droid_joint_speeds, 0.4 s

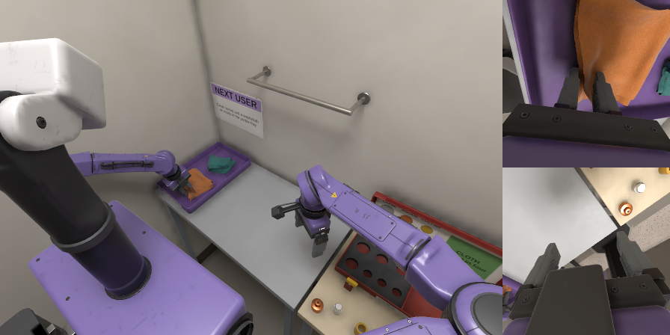R joints 108 47 76 119 69 100 -105, 419 -133 1003, 0 0 -100, -57 -82 0, 90. L joints 116 89 37 110 -89 -59 -56, 444 442 824, 26 -2 -97, 96 -12 26, 24. Torso joints 769. Base. Camera 34 -278 1638, 56 48 -68, 60 -80 -7

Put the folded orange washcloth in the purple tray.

[0.00, 0.00, 0.00, 0.01, 0.00, 0.00, 0.00, 0.04, 0.02, -0.13, 0.00, -0.08, 0.30, -0.30, 0.04, 0.54, 0.000, 0.000, 0.000, 0.000]
